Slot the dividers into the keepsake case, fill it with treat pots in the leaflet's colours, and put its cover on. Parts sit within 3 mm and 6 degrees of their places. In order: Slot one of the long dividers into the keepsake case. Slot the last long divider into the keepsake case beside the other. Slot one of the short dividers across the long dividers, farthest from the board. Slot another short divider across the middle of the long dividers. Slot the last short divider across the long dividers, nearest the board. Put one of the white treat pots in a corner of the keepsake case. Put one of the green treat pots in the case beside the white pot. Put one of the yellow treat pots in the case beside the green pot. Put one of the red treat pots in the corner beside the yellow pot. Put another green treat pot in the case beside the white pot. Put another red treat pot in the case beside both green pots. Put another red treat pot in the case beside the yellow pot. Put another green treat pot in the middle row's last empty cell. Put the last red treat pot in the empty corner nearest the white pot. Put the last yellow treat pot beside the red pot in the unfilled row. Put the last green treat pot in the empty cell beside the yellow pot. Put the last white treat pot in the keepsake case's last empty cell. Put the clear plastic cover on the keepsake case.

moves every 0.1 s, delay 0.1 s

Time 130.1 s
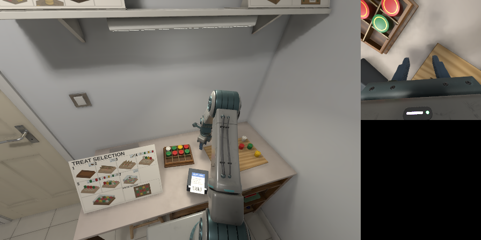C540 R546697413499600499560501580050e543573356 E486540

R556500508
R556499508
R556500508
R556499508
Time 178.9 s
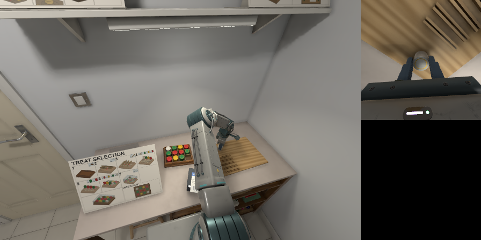C540 R574708419500600500452500412034e522601368 E486540

R498473499e493485496
R494469498500498500500
R483472493499493500500
R471479490499486500500
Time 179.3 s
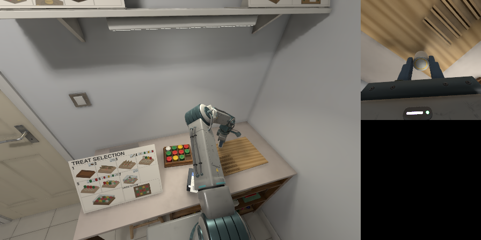C540 R573699419500600501453501412034e519595366 E486540

R462488486499476500500
R457495485500469500500
R456499484500466500500
R456499484499466500500e477480485
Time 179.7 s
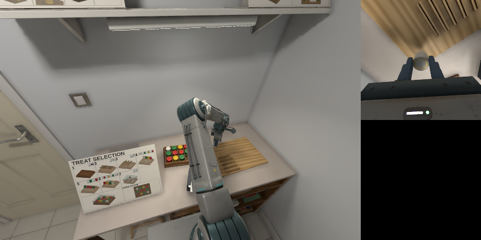C540 R560693414500600501481501402034e511584361 E486540

R456500483499466500500
R455500484499466500500
R456500484500466500500
R456499484500466500500
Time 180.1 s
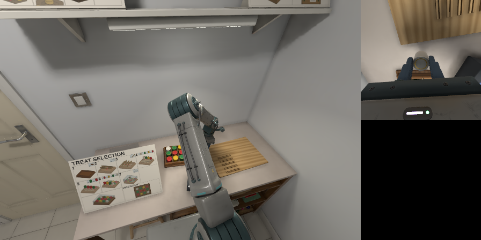C540 R542693408500600501528501404034e503576355 E486540

R455500484500466500500
R457501485499468500500
R461503486499474500500
R468505488500481500500e486496491
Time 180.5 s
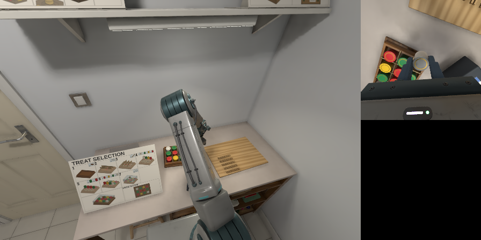C540 R522693401500600501572501431034e497568348 E486540

R479507492500490500500
R489507495
R496504499
hold
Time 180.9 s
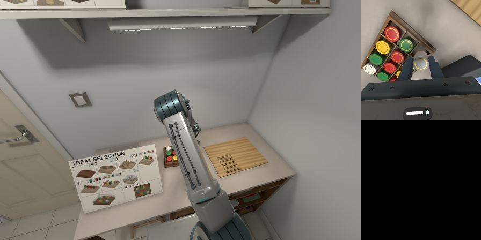C540 R515696398500600501580500441034e493569347 E486540

hold
hold
R499505500500497501500
R498511500500495501500
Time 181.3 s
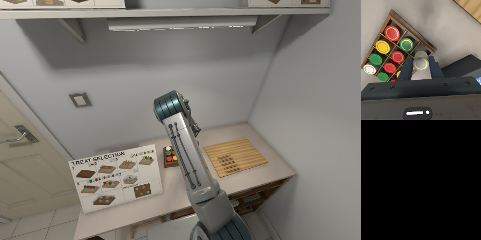C540 R514697398499600501581501441034e494569347 E486540

R499516500500495501500
R500517500500498500500
R500518500
R500517500
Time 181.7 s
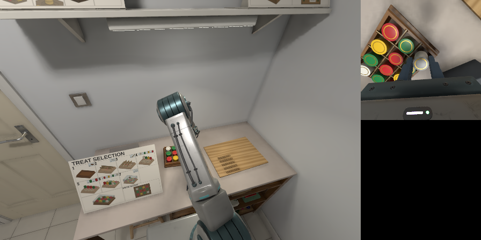C540 R513703398499600500583501445034e495572349 E486540

R500514500
R500511500
R500506500
hold
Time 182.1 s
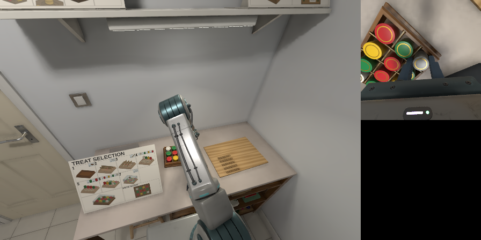C540 R514708398499600500583501445034e496576353 E486540

hold
R500502500500500500516
hold
hold
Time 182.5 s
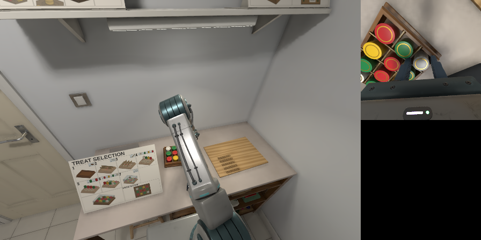C540 R514708398498600501583502445050e496576353 E486540

hold
R500495500
R500487500
R497479502500499500500
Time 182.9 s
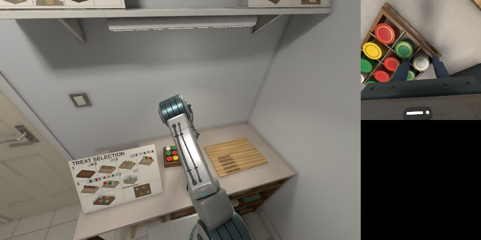C540 R514707398499600501583502445050e496576352 E486540

R490473506500497500500
R482475510501489500500
R474481515502476501500
R470488517502467501500
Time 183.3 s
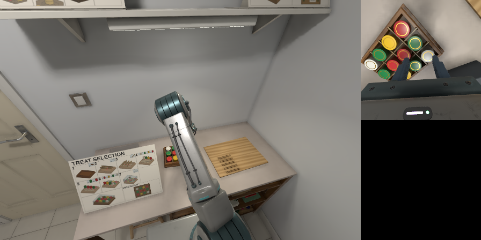C540 R507697401498600502591503459050e493570347 E486540

R469493519503463501500
R468495519503463501500e500503502
R467496518503463502500e501504503
R466496518503463502500
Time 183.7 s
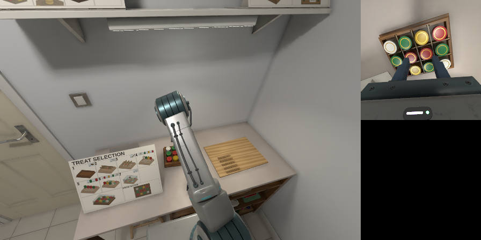C540 R496694408495600504600505503050e494570347 E486540

R466496516504463502500
R466496515504463502500
R465496512503463502500
R463497510503465501500
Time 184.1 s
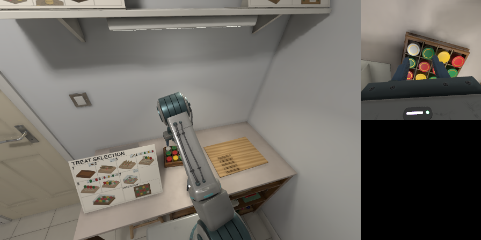C540 R482693414490599505585506552050e495572349 E486540

R462497507503469501500
R457497505503474501500
R450498501502479501500
R443499496502483501500e476512495
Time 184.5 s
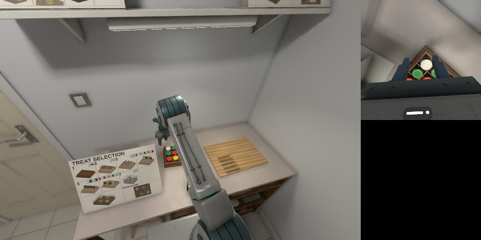C540 R466691417487599504556504582050e493575351 E486540

R440499491501485501500e473512492
R440500487501485501500e473512491
R441501485502484501500
R441501484502484501500
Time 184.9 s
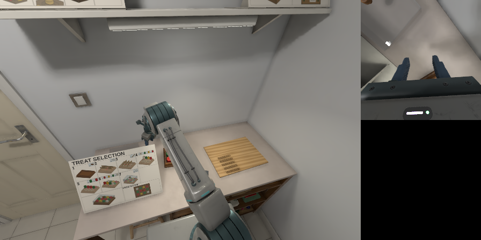C540 R443691413485599502537503593050e483580348 E486540

R440500484502484501500
R441500485501485501500
R441501485501485501500
R445502485501486501500
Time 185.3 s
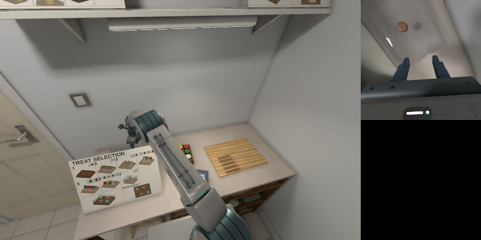C540 R419692407484599501516501599050e473587345 E486540

R451504487502487501500
R463506490501491501500
R477508494
R489507497
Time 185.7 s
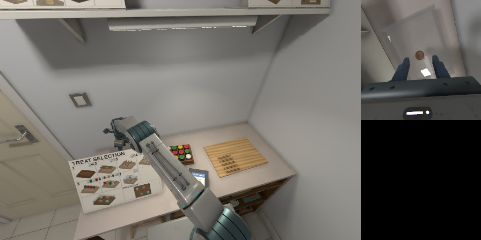C540 R401693402483599500500500600050e465598343 E486540

hold
hold
hold
hold
R505504500500498500500
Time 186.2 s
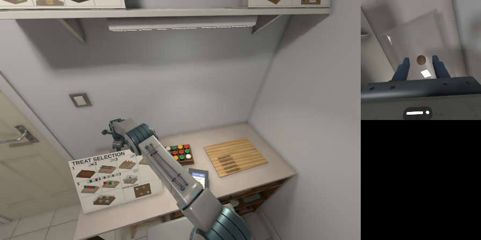C540 R399695402483598500500500600050e464601342 E486540

R509509500500497500500
R507516501500497500500
R502520501
R499520500
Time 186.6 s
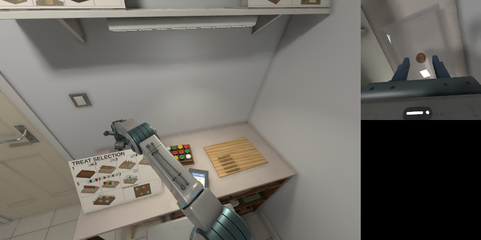C540 R401699402483598499497500600050e464604344 E486540

R498515499
R499507499
hold
hold
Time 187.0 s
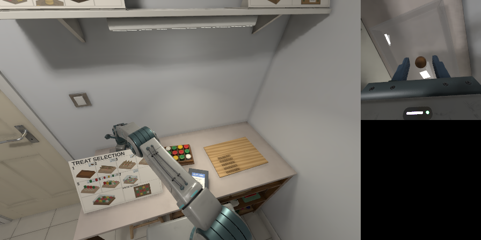C540 R401704402483598499497500600050e464607344 E486540

hold
R500500500500500500460
R500500500500500500460
R500500500500500500465
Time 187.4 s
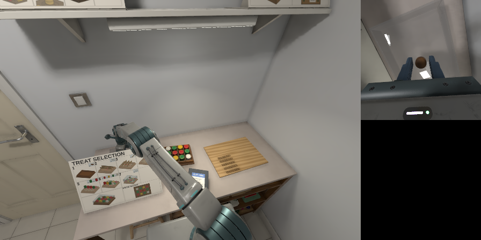C540 R401704402483598499497500600023e464607344 E486540

hold
R500496500
R500488500
R501476501
R504464501
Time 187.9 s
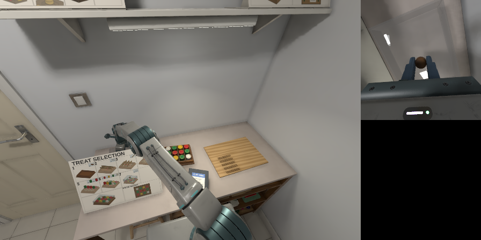C540 R401702402483598499497500600023e464605344 E486540

R513460504
R526465507e514464499
R540477511499501500500e519467503
R550488514
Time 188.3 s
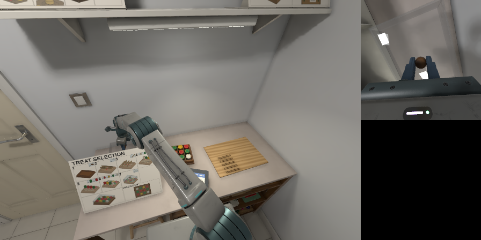C540 R410687404482598499497500600023e470590343 E486540

R555496516500502500500
R557499516
R557499516
R558499516500501499500
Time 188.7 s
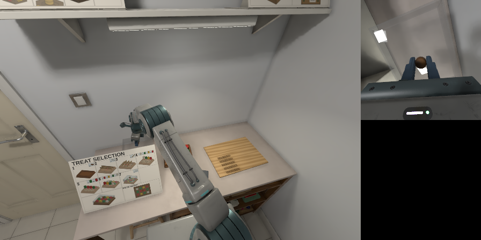C540 R432686411482598500499500600023e482581348 E486540

R557499516500502499500
R557499516
R557499515500502500500
R558500514
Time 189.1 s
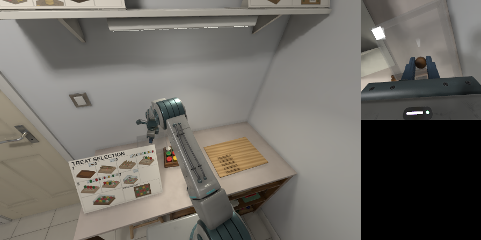C540 R452686416483598500500500600023e491577351 E486540

R558499510500502500500e529491506
R558499504500502500500
R556499494500504499500
R552500481500505499500
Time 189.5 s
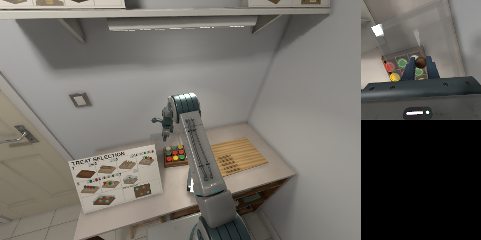C540 R478687419483598501504500600023e507572354 E486540

R544501472500506499500
R535503469500505500500
R524505474500504500500
R514508482
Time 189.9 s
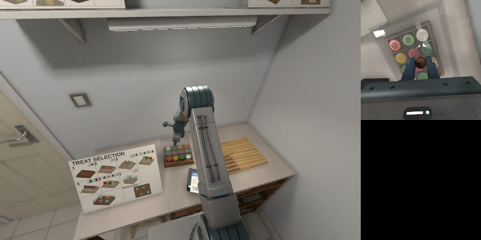C540 R492688409483598502511499599023e514565351 E486540

R507507491
R503504497
hold
hold
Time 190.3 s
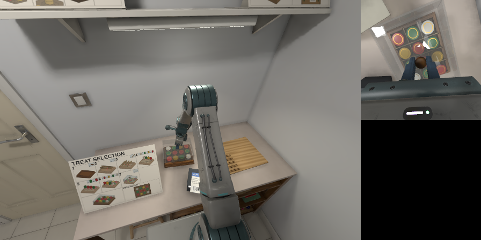C540 R495690405483599502512500599023e516564350 E486540

hold
R501502500
R502506500499500501500
R502510500
R501511500
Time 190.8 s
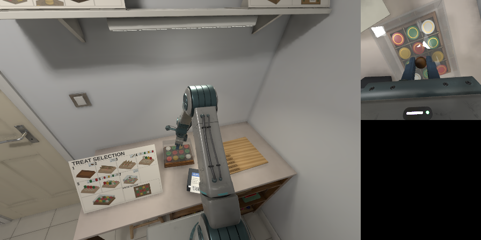C540 R495691406483598502512500599023e517565351 E486540

R500510500
R500508500
R500507500
R500506500
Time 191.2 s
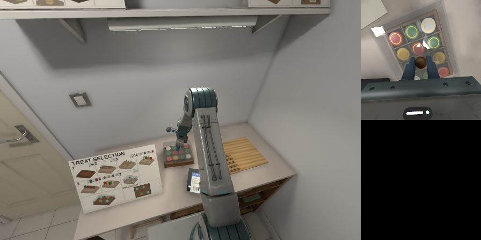C540 R496696406482598501512501599023e517568353 E486540

R500506500
R500507500
R500508499
R500508499
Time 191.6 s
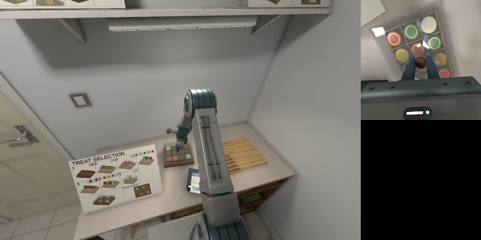C540 R495699406482598501512501599023e517570354 E486540

R501507499
R501506500
hold
R500503500
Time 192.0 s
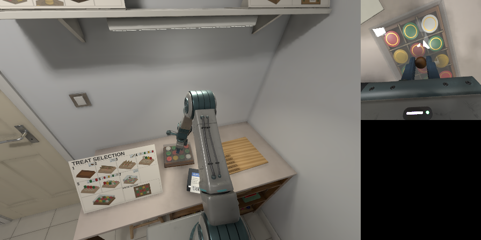C540 R495702406482598502512500599023e518572356 E486540

hold
hold
R500504500500500500540
R500504500500500500540
R500504500500500500540
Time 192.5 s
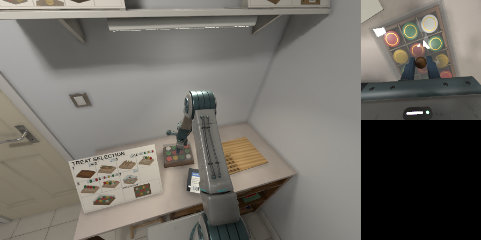C540 R495702406482598502512500599040e518572356 E486540

R500500500500500500524
hold
hold
R500497500
R500491500
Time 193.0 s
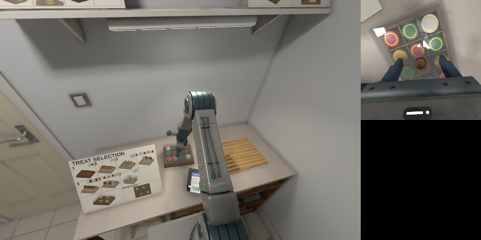C540 R495702406482598502512500599080e518572356 E486540

R500481499e495486490
R501470497e496478484
R502462491
R504457483
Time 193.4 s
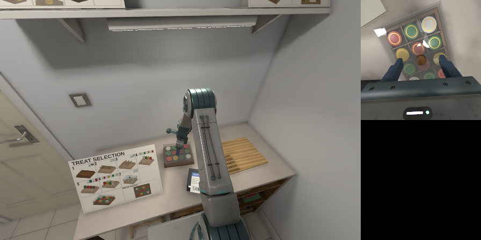C540 R496693405482598502512500599080e517564350 E486540

R506458475
R508462469
R508468468
R507474472
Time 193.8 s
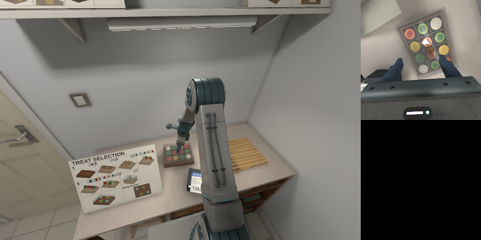C540 R498679396482598502512500599080e519553341 E486540

R505481479
R503487485
R502493491
hold
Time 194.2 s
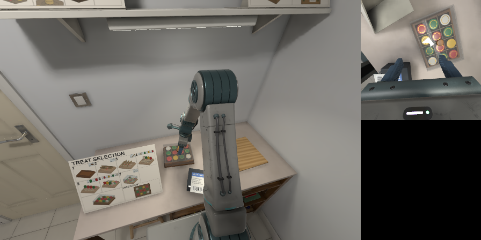C540 R500670387482598502512500599080e521544330 E486540

hold
hold
hold
hold
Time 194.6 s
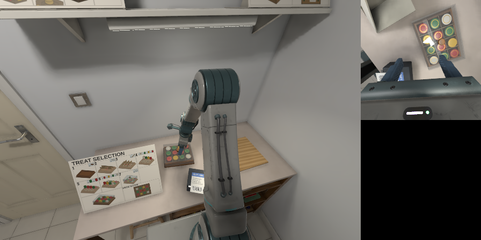C540 R500670386482598502511500599080e521544330 E486540

hold
hold
hold
hold
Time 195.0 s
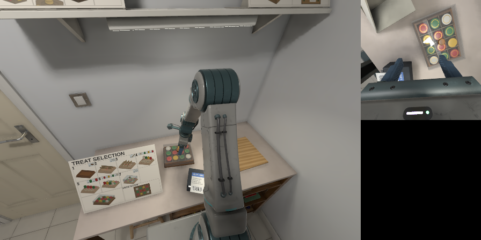C540 R500670386482598502511500599080e521544330 E486540

hold
hold
hold
hold
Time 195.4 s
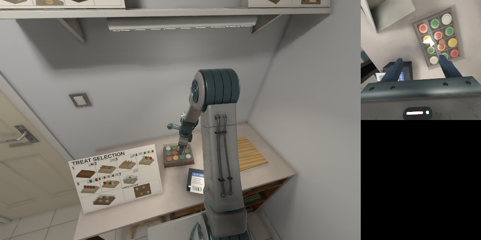C540 R500670386482598502511500599080e521544330 E486540

done
